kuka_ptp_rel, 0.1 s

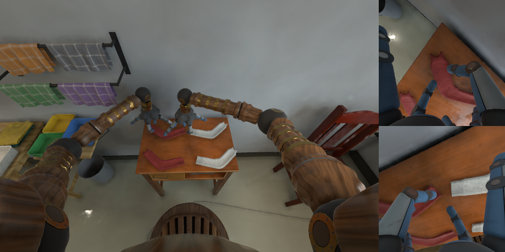R joints 20 61 -92 83 62 -86 -139, 666 16 49, -1 0 -100, -91 -41 1, 44, tips 0 -32 179, 143 0 160, 0 31 179, -146 0 157. L joints 48 54 -88 88 -126 90 35, 694 240 39, 0 0 -100, 100 -7 0, 44, tips 0 32 179, 146 0 157, 0 -32 179, -146 0 157. Torso joints 406. Base. Head 0 54. Camera 103 -8 862, 58 0 -81, 0 -100 0

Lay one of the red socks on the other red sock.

R: PTP_REL {A1 -1.04, A2 -0.16, A3 0.24, A4 -1.38, A5 -0.07, A6 0.49, A7 -0.27}
R: GRIP(44.0)
L: PTP_REL {A1 -0.09, A2 -0.12, A3 -0.11, A4 -0.35, A5 -0.12, A6 -0.30, A7 -0.12}
L: GRIP(44.2)
